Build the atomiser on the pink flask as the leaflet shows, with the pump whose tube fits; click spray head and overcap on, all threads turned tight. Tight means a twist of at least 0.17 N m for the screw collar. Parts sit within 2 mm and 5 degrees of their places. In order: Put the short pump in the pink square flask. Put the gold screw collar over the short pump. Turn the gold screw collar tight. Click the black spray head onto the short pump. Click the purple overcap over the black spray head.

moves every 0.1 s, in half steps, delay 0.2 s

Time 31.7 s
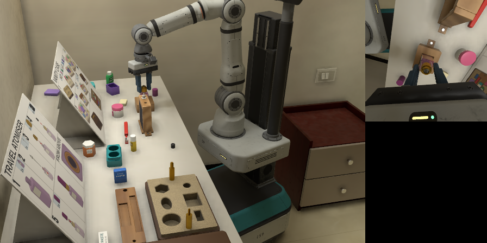C528 R461676639501600500426500433035e548598668

R500500500502410501500
R500500500502434501500
R500500500500466500500
hold
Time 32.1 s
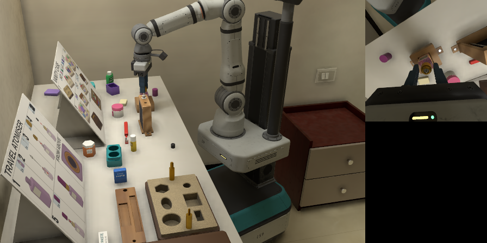C528 R461676639501600501497501400035e547598668

hold
R500500500500500500500
hold
hold
R500500500500500500465
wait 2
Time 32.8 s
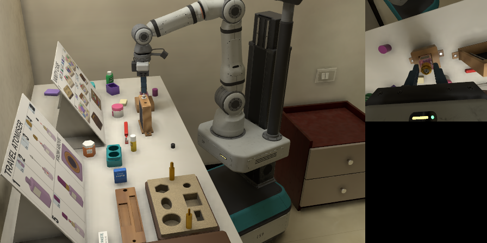C528 R461676640501600500506500400035e547598668

hold
hold
hold
R500500500500510500500
R500500500500536500500
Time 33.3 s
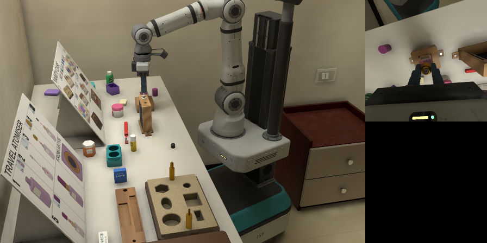C528 R461676639501600500506500400024e547598668

R501500498500564500500
R501500498500590500500
R500500500500594500500
R500500500498574499500
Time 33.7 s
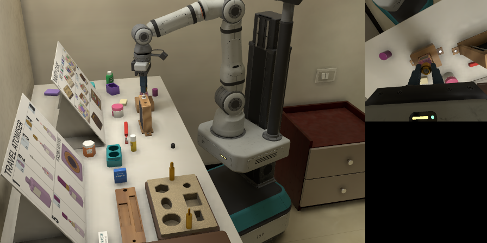C528 R461676639501600500483501401024e547598668

R500500500498550499500
R500500500500540500500
R500500500500538500500
R500500500500538500500
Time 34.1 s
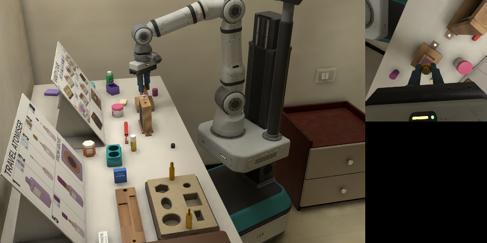C528 R461676639501600500433500426024e547598668

R500500500500548500500
R500500500500576500500
R500500500500590500500
R500500500500574500500
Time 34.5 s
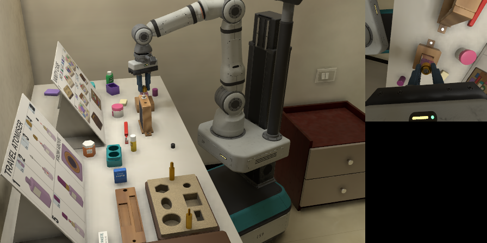C528 R461676639501600499412501452024e548598668

R500500500500550500500
R500500500500538500500
R500500500500538500500
R500500500500538500500
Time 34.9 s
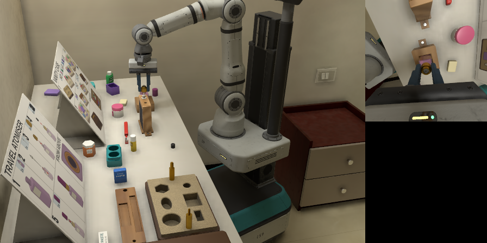C528 R461676639500600499400500498024e548598668

R500500500500548500500
R500500500500576500500
R500500500500602500500
R500500500498612499500
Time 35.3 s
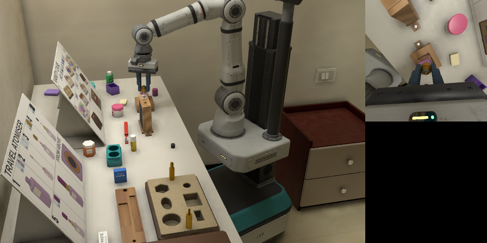C528 R461676639500600499403500524024e548598668

R500500500498614499500
R500500500500614500500
R500500500500614500500
R500500500498614499500
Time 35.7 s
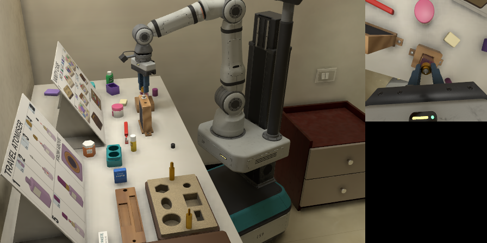C528 R461676639500600499446500584024e548598668

R500500500498614499500
R500500500500614500500
R501500498500614500500
R501500498497614501500
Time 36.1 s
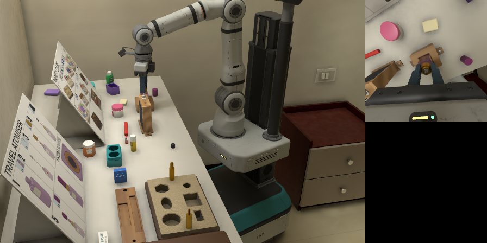C528 R461676639499600500524500597024e548598668

R500500500497614501500
R502500501498614499500
R500500500498614499500
R501500498500614500500
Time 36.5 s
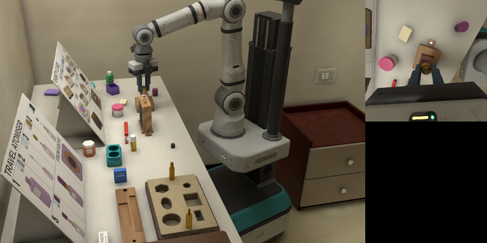C528 R461677639499600501591500541024e548598668

R501500498500614500500
R500500500498614499500
R500500500497608501500
R500500500500592500500
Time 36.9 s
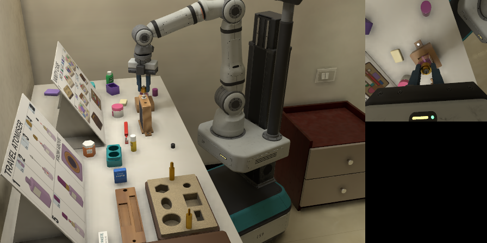C528 R461677639500600502596500472024e547598668

R501500498500566500500
R500500500500534500500
hold
hold
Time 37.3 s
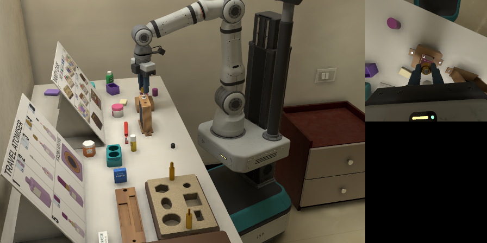C528 R461677639501600501559500419024e547598668

R500500500500500500511
hold
hold
hold
